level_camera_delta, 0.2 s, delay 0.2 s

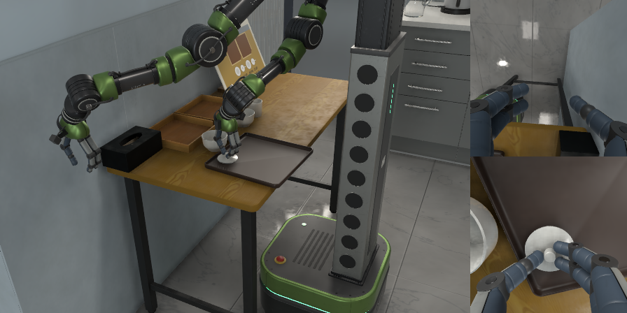R -51 786 1477, 0 100 0, 73 0 -68, 12, tips 0 -15 146, 12 15 147, -12 15 147. L -451 655 1183, 4 100 2, -87 2 49, 52, tips 0 36 145, 12 -33 146, -12 -33 146. Base. Camera 826, -1 48 88, 100 3 0

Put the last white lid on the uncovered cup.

R500504500500500500488t500505499i500495499m500495500 L500500500500500500501t500500500i500500500m500500500 B500500500
